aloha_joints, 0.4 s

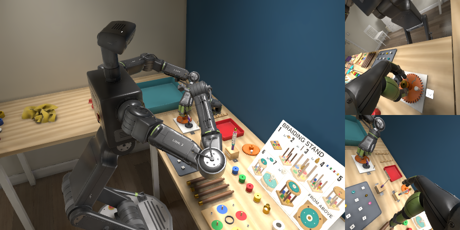R joints 67 59 -45 136 73 -89 42, 385 -177 279, 1 0 -100, 90 44 1, 96, tips 15 -12 123, 23 106 124, 6 106 125, -10 40 66, -21 39 60. L joints 80 35 -100 70 -56 85 68, 453 182 69, -1 0 -100, 78 63 -1, 24, tips 12 -27 124, 23 -66 125, 6 -66 125, -10 -43 56, -22 -42 51. Torso joints 421. Base. Camera -183 -1013 983, 35 75 -57, 90 -43 -1
[1.404, 0.613, -1.744, 1.228, -0.982, 1.488, 1.189, 0.25, 0.012, -0.027, 0.124, 0.023, -0.066, 0.125, 0.006, -0.066, 0.125, -0.010, -0.043, 0.056, -0.022, -0.042, 0.051, 1.166, 1.036, -0.778, 2.377, 1.277, -1.547, 0.734, 1.00, 0.015, -0.012, 0.123, 0.023, 0.106, 0.124, 0.006, 0.106, 0.125, -0.010, 0.040, 0.066, -0.021, 0.039, 0.060, 0.421, 0.000, 0.000, 0.000]

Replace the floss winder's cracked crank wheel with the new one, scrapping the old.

[1.457, 0.389, -1.838, 1.159, -1.227, 1.817, 0.504, 0.25, 0.012, -0.027, 0.124, 0.023, -0.065, 0.125, 0.006, -0.066, 0.125, -0.010, -0.043, 0.056, -0.021, -0.041, 0.052, 1.168, 1.036, -0.777, 2.378, 1.279, -1.549, 0.736, 1.00, 0.015, -0.012, 0.123, 0.023, 0.106, 0.124, 0.006, 0.106, 0.125, -0.010, 0.040, 0.066, -0.021, 0.039, 0.060, 0.420, 0.000, 0.000, 0.000]
